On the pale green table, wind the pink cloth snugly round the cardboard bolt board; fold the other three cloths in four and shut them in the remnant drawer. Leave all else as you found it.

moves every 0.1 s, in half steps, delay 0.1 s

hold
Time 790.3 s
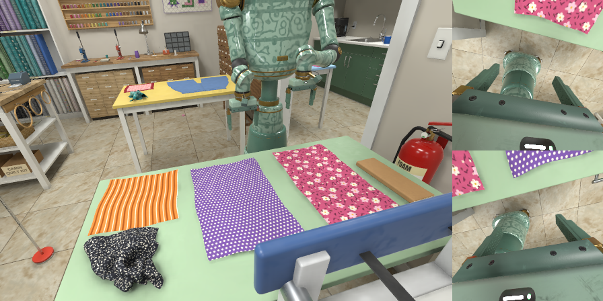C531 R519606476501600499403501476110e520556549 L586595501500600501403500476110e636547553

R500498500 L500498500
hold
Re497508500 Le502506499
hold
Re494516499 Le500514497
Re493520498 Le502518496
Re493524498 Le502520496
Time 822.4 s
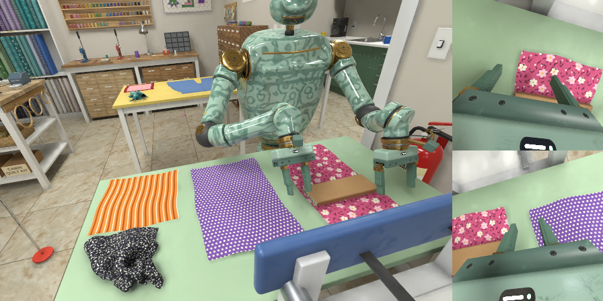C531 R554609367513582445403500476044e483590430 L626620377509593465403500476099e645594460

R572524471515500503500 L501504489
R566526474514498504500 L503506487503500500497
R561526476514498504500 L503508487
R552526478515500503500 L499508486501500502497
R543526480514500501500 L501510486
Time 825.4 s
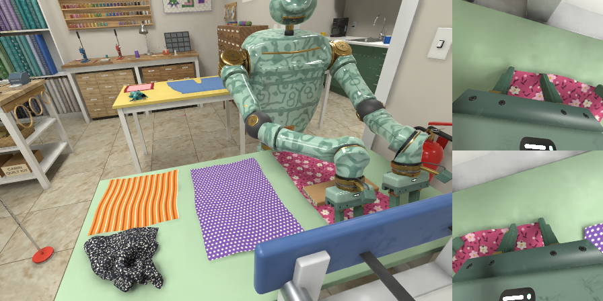C531 R583631352507595470403500476044e527579420 L627632365508595470403500476054e639584452

hold
L500498500500500500497
hold
L500498503500500500496
hold
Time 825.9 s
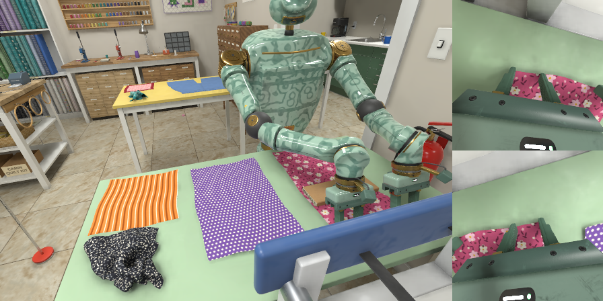C531 R583631352507595470403500476044e527579420 L627632365508595470403500476044e639584451

hold
R498500501 L500502500
R498504501 L498506501
R500506503 L498506501
R500508503 L500506503
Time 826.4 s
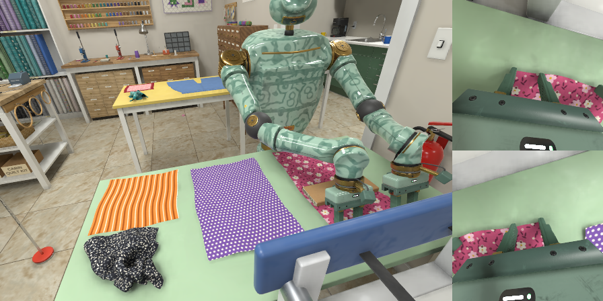C531 R583631352507595470403500476044e527579420 L627633365508595470403500476044e639584452

R500508503 L498506504
R500506503 L497508503
R500504503 L498506501
hold
hold
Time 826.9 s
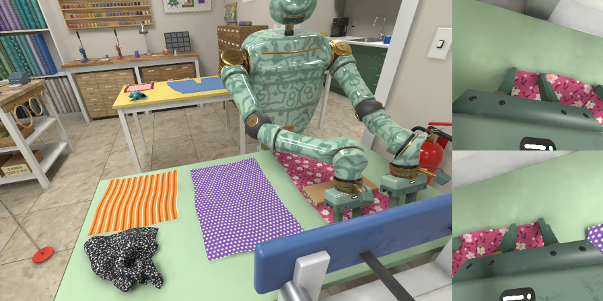C531 R583633353508595470403500476044e527580421 L627634365507595470403500476044e639585452

R501504502500500500494 L498504501500500500494
R504504502 L496504501
R505504503 L494504499502500499494
R507504502501500502494 L494504499
R507504502 L494504499500500500494
R505504503500500500494 L494504499
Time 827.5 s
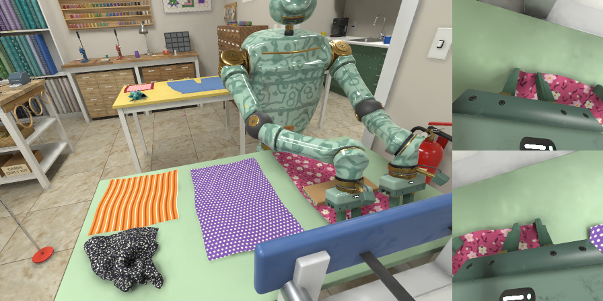C531 R584633353507595470403500476032e529579421 L626634365508595470403500476034e638585452

R504504502 L496504501500500500494
R503504500500500500494 L496504501
R503504500 L499504498502500499494
R501504502501500502494 L500504500
L501504502500500500494
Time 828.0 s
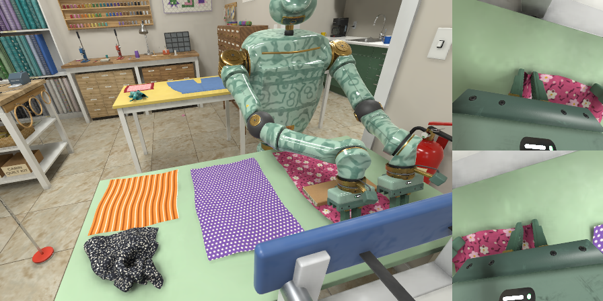C531 R586633354508595470403500476020e529579421 L624634365508595470403500476016e637585451

R497504500500500500495
R497504500 L504504502502500499497
R497504500500500500497
L503504500502500499497
hold
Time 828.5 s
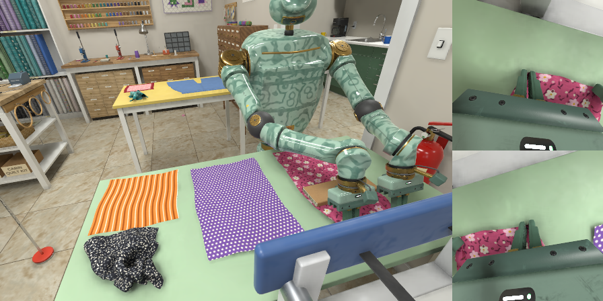C531 R586633354508595470403500476007e529579421 L624634365507595470403500476005e637585451

hold
R497504500501500502497
R497500500 L504502502
R493486501498502501500 L505486503499498498500
R493470504496502501500 L505470506496498498500
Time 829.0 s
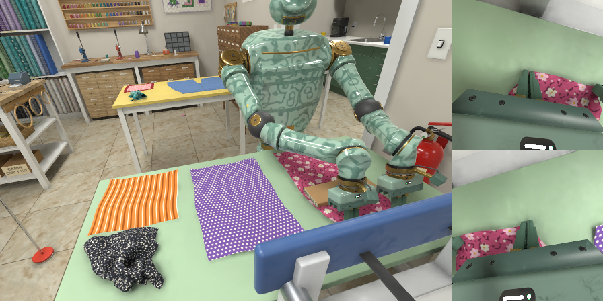C531 R586633354508595470403501475002e530579421 L624634365507595470403500476001e637585451

R492460506494500502497 L503460510495500497500
R492460509494500502500 L504462515
R492462512494500499500 L503464516495498497500
R490466513492500499504 L501464517492498496500
R490466519492502499500e470510499 L502466522493500495500e517514514
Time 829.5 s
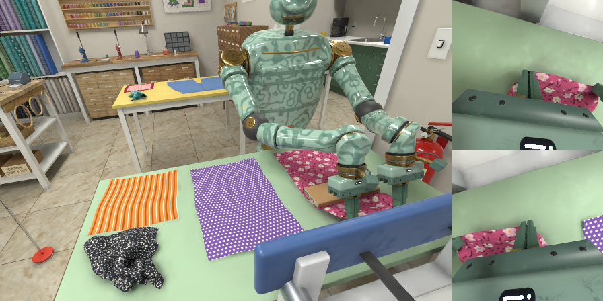C531 R586623356509594466403501475002e525581421 L623625367508593465403499476001e640588454

R488466523492502499500 L502468524493500495500e517514514
R489470525490500500500 L499470527492498496500
R488472526490500500500 L499472530492498496500
R489474527490502500500 L499476530492498496500
R489478527492502499500 L499478530491498495500
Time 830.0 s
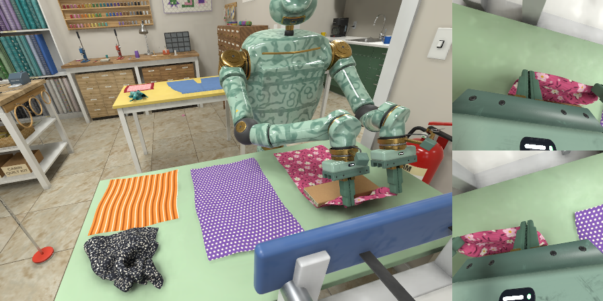C531 R584615363511590458403500475002e517585421 L622616373510590458403499476002e643593459

R487480529490500500500 L498480533491500495500
R487482531489500499500 L497482534491500495500
R487482534489502499500 L498484535489498496500
R486486533490502500500 L497486534492498496500
R490490519 L499492521495498497500
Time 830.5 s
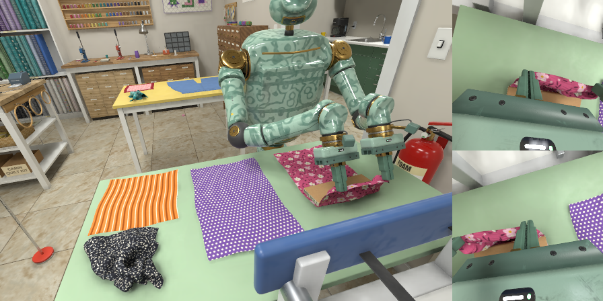C531 R582609371513585449403501476002e512590424 L620611382512585449403499476001e644599465

R494496505498500501500 L504498507
hold
hold
hold
hold
hold
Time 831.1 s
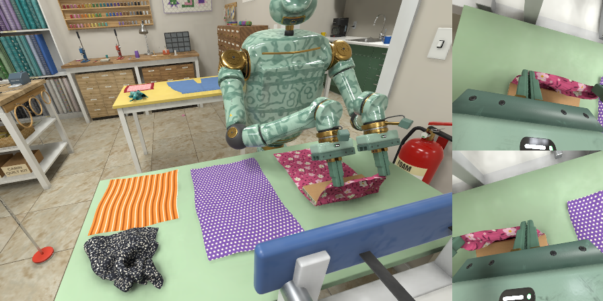C531 R581608374514584448403501475002e511591425 L619610384512584447403499476001e644600467

R494500502 L504500505
R491500518496502501500 L501500520499498498500
R488500536494502499500 L497500537496498498500
R486500543493500501500 L493500542495500497500e505520527
R488502541 L492502543496500495500e505518527
R489506540496502501500 L492506540496498495500
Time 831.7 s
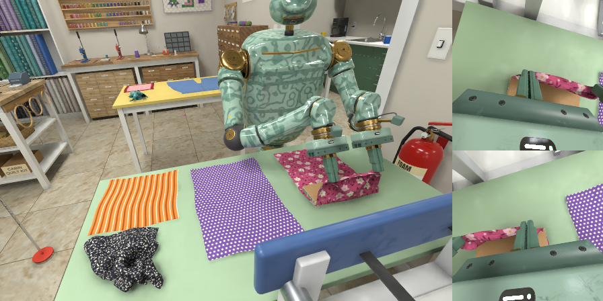C531 R580609381514582445403501475002e508595428 L617610391513582444403499476001e645604471

R488508539494502499500 L495510538495498497500
R487514537494500499500 L495516538
R490522535496500501500e480516517 L495524538496500498500
R491528533496500501500e478514518 L495528535495500497500
R490530532494500499500e477514519 L496532532496498498500
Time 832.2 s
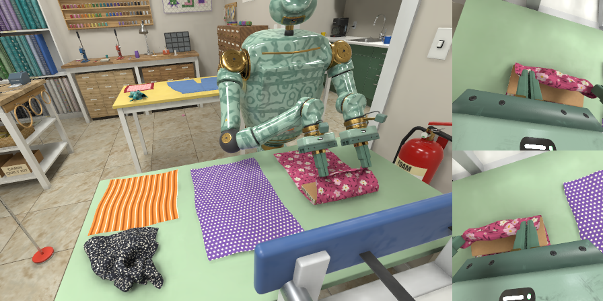C531 R577612391515579441403500476002e504600433 L615614401514579441403500476001e646609480

R490532529 L496532529496498498500
R490534526497500500500 L497534528
R492536525496500501500 L498538525499500498500
R494536521 L498536523497500500500
R495522512 L501522514
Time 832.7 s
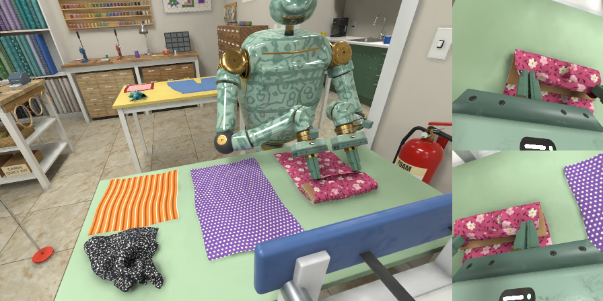C531 R575621399516577438403500475002e498603438 L613623408515577438403500476001e650612489

R495508504
hold
L501500502
R497500500498502501538 L503500500500498497538
hold
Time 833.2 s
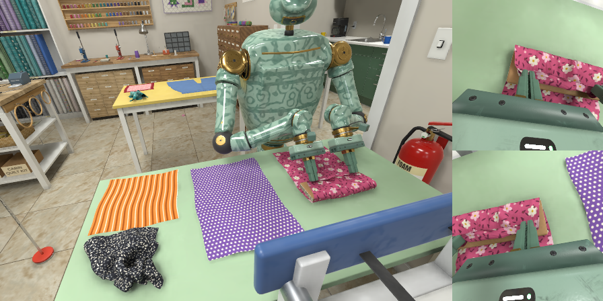C531 R575624400516577438403500475002e497604440 L612626410514577437403499476001e652612492

R499498498500500500500
R500498500
Le511494494
Le532480479
Le549464468
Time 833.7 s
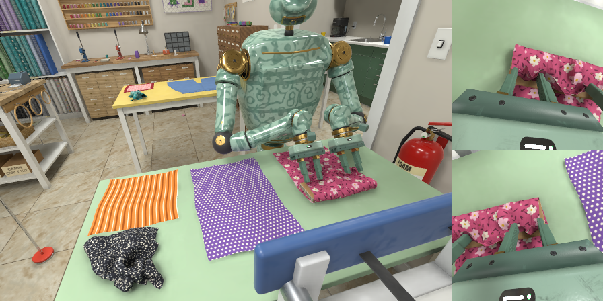C531 R574624400515577438403500476040e497604440 L613626410516577438403500476039e652611491

Le552456459
Le551450458
Le545448457
L498498501e540444457
Le535442458
